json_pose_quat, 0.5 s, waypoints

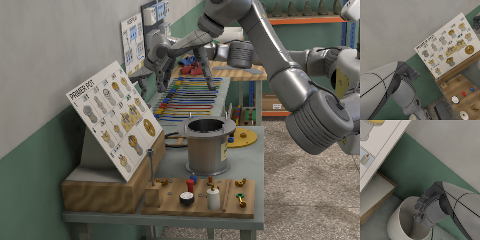R 856 -185 163, 0 0 -100, 100 1 0, 10, tips 16 37 135, 25 63 135, 6 64 135, -11 64 131. L 553 387 387, 0 0 -100, -100 0 0, 104, tips 9 10 133, 25 -112 135, 6 -113 135, -11 -113 131. Base. Camera 365 1463 687, 18 -92 -34, -98 -17 -6
{"right": {"position": [0.856, -0.185, 0.163], "rotation": [0.000, -0.704, -0.710, 0.000], "gripper": 0.010, "thumb": [0.016, 0.037, 0.135], "index": [0.025, 0.063, 0.135], "middle": [0.006, 0.064, 0.135], "ring": [-0.011, 0.064, 0.131]}, "left": {"position": [0.553, 0.387, 0.387], "rotation": [0.001, 0.707, -0.707, 0.000], "gripper": 0.104, "thumb": [0.009, 0.010, 0.133], "index": [0.025, -0.112, 0.135], "middle": [0.006, -0.113, 0.135], "ring": [-0.011, -0.113, 0.131]}, "base": [0.000, 0.000, 0.000]}

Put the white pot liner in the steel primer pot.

{"right": {"position": [0.857, -0.184, 0.083], "thumb": [0.016, 0.038, 0.135], "index": [0.025, 0.064, 0.135], "middle": [0.006, 0.065, 0.135]}}
